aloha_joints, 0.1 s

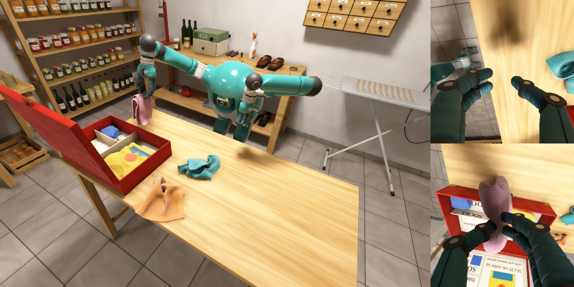R joints 148 60 -87 69 103 -99 -63, 626 -194 258, 25 -6 -97, -22 97 -12, 4, tips 0 -15 145, 12 5 147, -12 6 147. L joints 152 92 -100 112 -60 91 42, 446 260 155, -2 -10 -99, 99 -15 0, 27, tips 0 22 146, 12 -22 146, -12 -22 147. Torso joints 330. Base. Camera 1251 550 714, -68 -37 -63, -51 86 5
[2.651, 1.602, -1.742, 1.961, -1.039, 1.592, 0.725, 0.21, 0.000, 0.022, 0.146, 0.012, -0.022, 0.146, -0.012, -0.022, 0.147, 2.589, 1.043, -1.526, 1.209, 1.793, -1.736, -1.096, 0.03, 0.000, -0.015, 0.145, 0.012, 0.005, 0.147, -0.012, 0.006, 0.147, 0.330, 0.000, 0.000, 0.000]

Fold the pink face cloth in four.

[2.616, 1.646, -1.727, 1.930, -0.973, 1.537, 0.673, 0.14, 0.000, 0.015, 0.144, 0.012, -0.017, 0.145, -0.012, -0.017, 0.146, 2.582, 1.047, -1.489, 1.232, 1.833, -1.746, -1.169, 0.00, 0.000, 0.012, 0.131, 0.012, -0.019, 0.134, -0.012, -0.017, 0.134, 0.330, 0.000, 0.000, 0.000]
